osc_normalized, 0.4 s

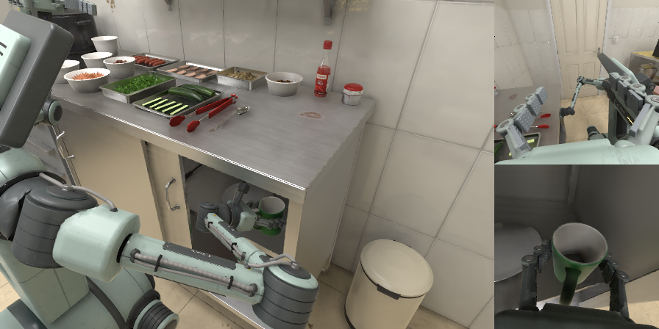R 577 -313 655, 84 -35 -41, -38 -93 1, 76. L 351 111 1208, -13 -99 -7, -98 12 17, 116. Camera -22 -610 1273, 70 46 -55, 55 -83 1

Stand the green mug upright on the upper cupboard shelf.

[0.247, -0.004, -0.146, -0.001, 0.001, -0.295, -0.16, 0.000, 0.000, 0.000, 0.000, 0.000, 0.000, -1.00]
